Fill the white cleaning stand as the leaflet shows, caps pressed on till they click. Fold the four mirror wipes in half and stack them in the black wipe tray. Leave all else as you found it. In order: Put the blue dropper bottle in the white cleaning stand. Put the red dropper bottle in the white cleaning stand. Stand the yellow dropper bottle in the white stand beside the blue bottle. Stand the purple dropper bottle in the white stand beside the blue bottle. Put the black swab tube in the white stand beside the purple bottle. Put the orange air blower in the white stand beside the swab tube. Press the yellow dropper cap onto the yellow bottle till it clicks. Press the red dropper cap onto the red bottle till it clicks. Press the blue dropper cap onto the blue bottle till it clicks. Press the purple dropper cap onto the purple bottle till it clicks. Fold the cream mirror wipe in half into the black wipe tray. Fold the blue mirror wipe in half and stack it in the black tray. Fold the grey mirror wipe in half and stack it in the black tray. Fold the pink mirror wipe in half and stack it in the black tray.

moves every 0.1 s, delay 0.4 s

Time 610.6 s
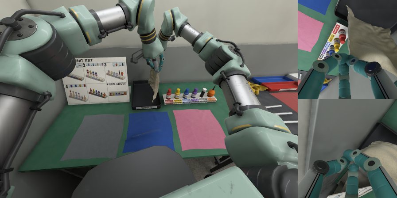C544 R508559420470579554497555417000t500499645i510495648m506509645e568537337 L511558366527593526412513545000t500504648i507498648m500493645e448516299 E483543

hold
hold
hold
hold
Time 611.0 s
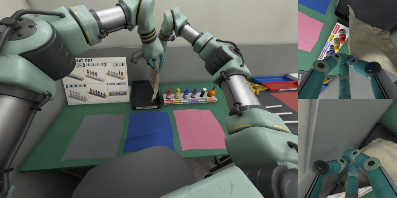C544 R508559420470579554498555417000t500499645i510495648m506509645e568537337 L511558366527593526412513545000t500504648i507498648m500493645e448516299 E483543

hold
hold
hold
hold
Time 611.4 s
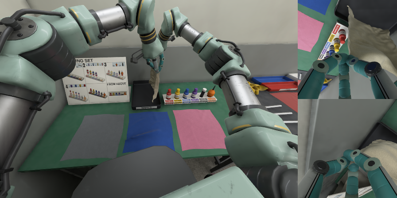C544 R508559420470579554498556417000t500499645i510495648m506509645e568537337 L511558366527593526412513545000t500504648i507498648m500493645e448516299 E483543

R497498498 L496498497
R494498497 L493498497
R489497497 L489497497
R486496496 L486497497499500500500
R483496496 L483497496
R482497496 L482497496499500501500
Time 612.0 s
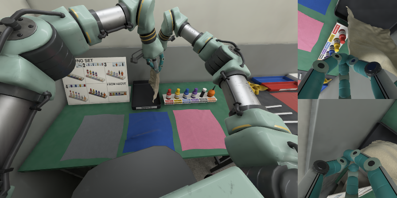C544 R508559420470579553497555417000t500499645i510495648m506509645e567537338 L511558366527593526412513545000t500504648i507498648m500493645e447516299 E483543

R481497496500499501500 L481497496
R481497496 L480498496
R481498496 L481498496499500501500
R481498496 L480498496
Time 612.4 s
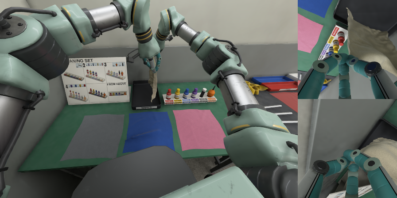C544 R503559420470579553498555417000t500499645i510495648m506509645e563536338 L506558366527593525412514545000t500504648i507498648m500493645e442515299 E483543

R481498496 L481498496
R480498496501500501500 L480499496
R479500496 L479500496499500501500
R477501496 L477501496
